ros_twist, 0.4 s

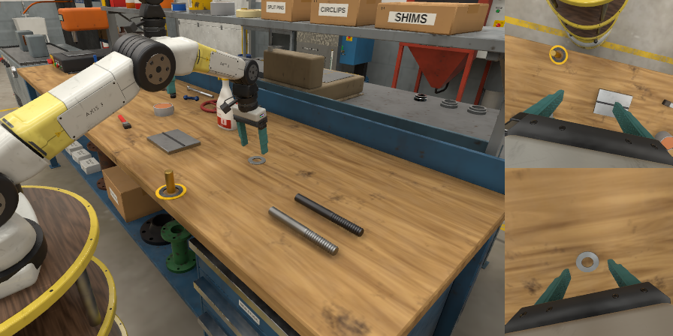R 825 -28 60, 19 2 -98, -9 100 0, 83. L 600 150 269, 0 0 -100, 0 100 0, 110. Camera 142 -822 526, 57 67 -47, 76 -65 0

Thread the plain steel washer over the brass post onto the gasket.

right_twist: {linear: {x: 0.029, y: -0.001, z: -0.010}, angular: {x: 0.00, y: -0.02, z: 0.01}}
right_gripper: {position: 0.083}
left_twist: {linear: {x: 0.000, y: 0.000, z: 0.000}, angular: {x: 0.00, y: 0.00, z: 0.00}}
left_gripper: {position: 0.110}
